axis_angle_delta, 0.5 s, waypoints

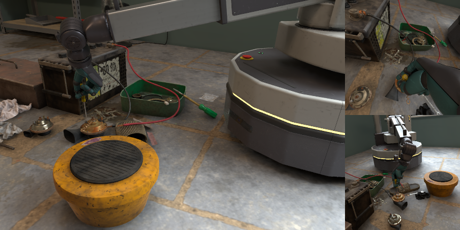R 783 -213 157, 46 -15 -88, -83 -42 -37, 0, tips 17 48 121, 27 60 122, 5 36 115, -8 29 69, -17 31 61. Camera 793 685 517, -31 -84 -45, -94 34 3

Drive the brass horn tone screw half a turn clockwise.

position: 0.0 0.5 0.1; rotation: -0.06 -0.05 1.00 22.5; thumb: -0.2 0.2 -0.2; index: -0.4 -1.1 -0.3; middle: 0.1 1.0 0.6; ring: 0.0 0.0 -0.1; little: 0.1 0.0 0.1
